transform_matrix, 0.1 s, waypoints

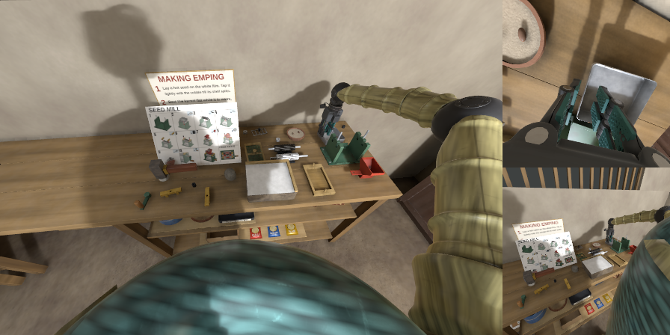R 971 -293 60, 0 1 -100, 36 -93 -1, 30. Camera 126 11 675, 63 10 -77, 15 -99 0
matrix: 0.935 0.355 -0.001 0.971 0.355 -0.935 0.008 -0.293 0.002 -0.008 -1.000 0.060; gripper: 0.030

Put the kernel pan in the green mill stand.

matrix: 0.933 0.359 0.005 0.971 0.359 -0.933 0.008 -0.293 0.008 -0.005 -1.000 0.051
